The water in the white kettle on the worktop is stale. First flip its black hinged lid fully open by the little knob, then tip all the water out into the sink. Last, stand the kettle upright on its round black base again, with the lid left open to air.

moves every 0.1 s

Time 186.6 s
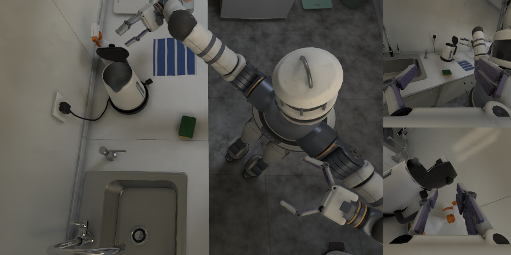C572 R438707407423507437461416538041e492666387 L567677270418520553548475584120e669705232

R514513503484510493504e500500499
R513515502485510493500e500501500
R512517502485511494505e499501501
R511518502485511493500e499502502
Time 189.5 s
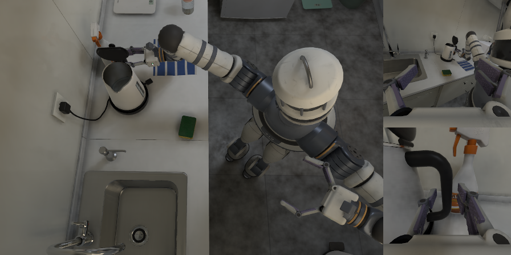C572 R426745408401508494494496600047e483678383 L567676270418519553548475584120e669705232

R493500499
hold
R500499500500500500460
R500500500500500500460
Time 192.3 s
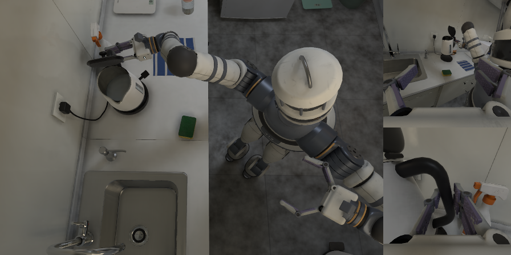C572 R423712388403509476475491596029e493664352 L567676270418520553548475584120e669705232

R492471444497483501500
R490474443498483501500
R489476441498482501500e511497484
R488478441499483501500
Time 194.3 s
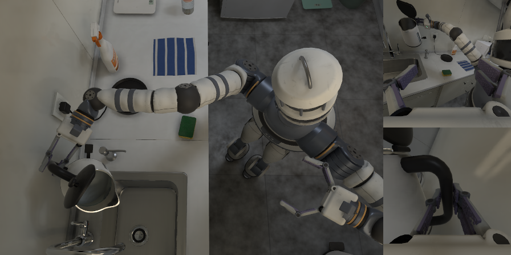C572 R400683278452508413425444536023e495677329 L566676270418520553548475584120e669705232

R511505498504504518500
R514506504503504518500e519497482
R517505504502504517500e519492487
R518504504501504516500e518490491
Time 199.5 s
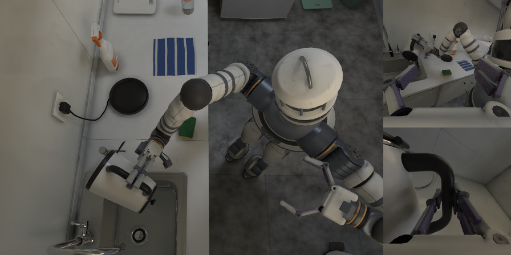C572 R454703271467456417550417524022e502668329 L567676270418520553548475584120e669705232

hold
hold
hold
hold
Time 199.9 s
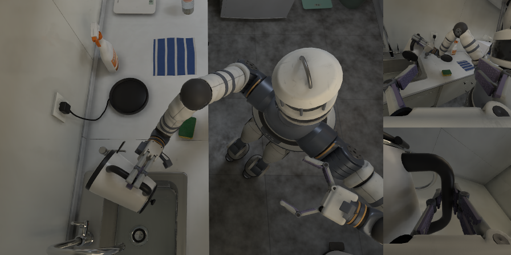C572 R454703271467456417550417524022e502668329 L567676270418520553548475584120e669705232

R492493504498500498500e492497513
R482489509495500492500e485494526
R472486514493500487500e479494539
R469486515492500485500e481495539
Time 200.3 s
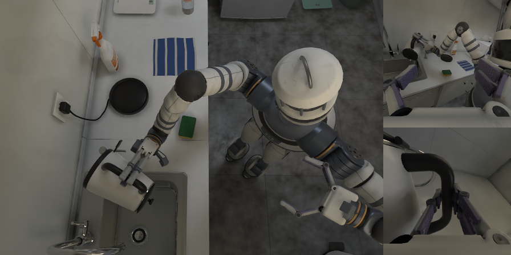C572 R448700274462455419540413529022e498666337 L567676270418519553548475584120e669705232

R467485515493500484500e488494533
R467483513493500483500e495492526
R466485510496501481500e499491522
R466486507497501481500e502490520
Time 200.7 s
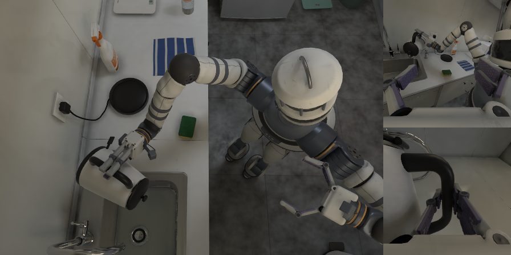C572 R435696279451460423517409537022e494664349 L567677270418519553548475584120e669705232

R467486504499500481500e503490518
R468488502500499480500e503492516
R469488500500498480500e503493515
R470489499501497480500e501496513
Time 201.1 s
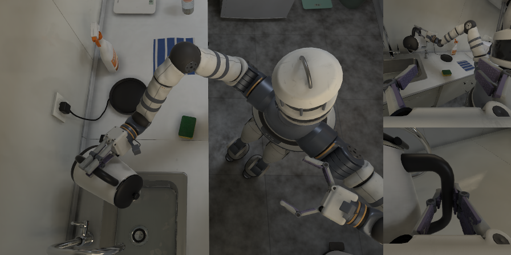C572 R422692279443474422490408538022e495661355 L567677270418519553548475584120e669705232

R471489498501496480500
R472488498500496480500
R473489498499496480500
R475490497498495480500
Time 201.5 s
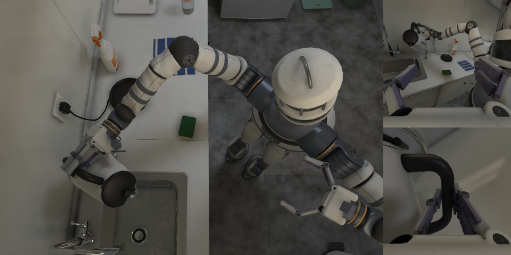C572 R411689279443490418463414535022e493662360 L567676270418519553548475584120e669705232

R477489498498495480500
R479488499497496480500
R481487499495497480500
R483487498494497480500
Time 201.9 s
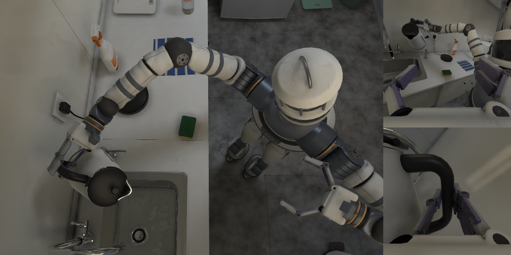C572 R404686278448501415442426534022e489667362 L567676270418520553548475584120e669705232

R487487499493498480500
R492488505491501480500
R499495524490504481500e506490511
R503503545489506483500e509484532
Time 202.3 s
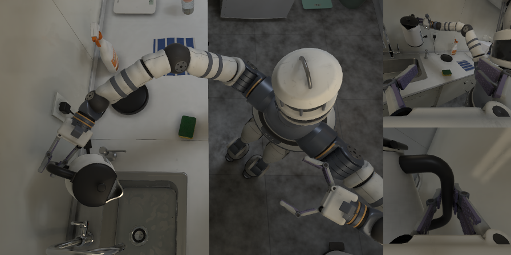C572 R399682280449505414425449542022e488668360 L567677269418519553548475584120e668705232

R508511553491506485500e517477527
R511512552492507487500e527470495
R512512552493510489500e534470465
R511508557493514491500e533476458
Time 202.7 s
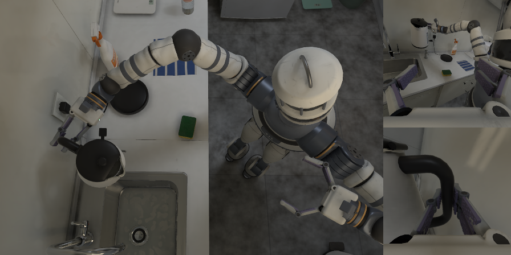C572 R403687300443505418422467553022e497658361 L567676270418520553549475584120e669705232

R512508562493515492500e529483465
R514508563493516494500e523489475
R514511561494516494500e517493482
R514512560494516494500e513495485
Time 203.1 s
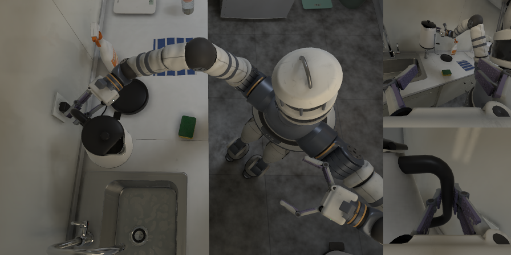C572 R407691321430504429430476567022e506653351 L567677270418520553549475584120e668705232

R515512560494517494500e509499483
R515514561494518495500e504505478
R515514561494518496500e499511474
R514514561494518497500e492516475
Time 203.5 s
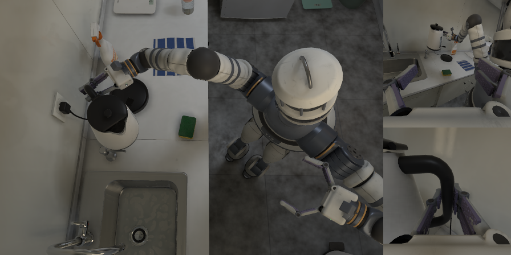C572 R414697346415505447447485583022e507655344 L567677270418520553548475584120e669705232

R514515560495519497500e488521476
R514516560495520497500e487518485
R514518560496520498500e487511497
R513519560496521498500e487506508
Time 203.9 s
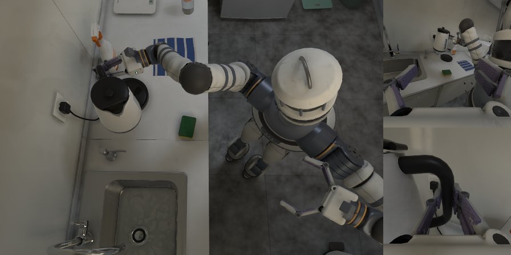C572 R419704368405505469468490594022e502662338 L567676270418520553548475584120e668705232

R511522559496520498500e485506513
R510525557495520498500e483508515
R509529555495520499500e480511516
R507531552496520499500e481510522
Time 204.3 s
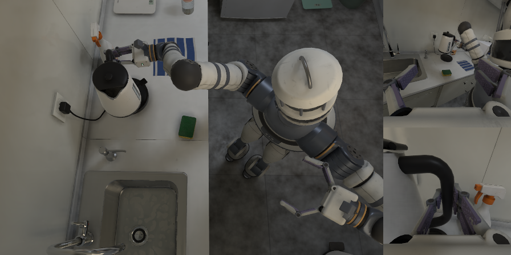C572 R423713390400506494493492600022e494666344 L567676270418520553548475584120e669705232

R505535548497518499500e492486559
R504538540497514499500e504473596
R503538529496508499500e505482595
R502536518495503499500e498503566
